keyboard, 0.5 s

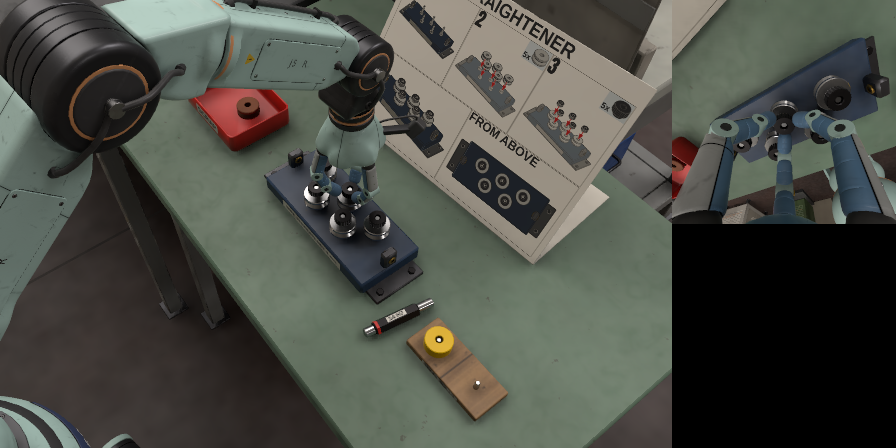R 16 797 620, 0 100 0, -39 0 -92, 23, tips 0 -19 147, 16 11 147, -17 11 147. Base. Camera 876, 0 82 57, 100 1 0

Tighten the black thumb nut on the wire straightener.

> r1 q60 z9 thumb 0 -4 0 index 3 1 0 middle -3 2 0
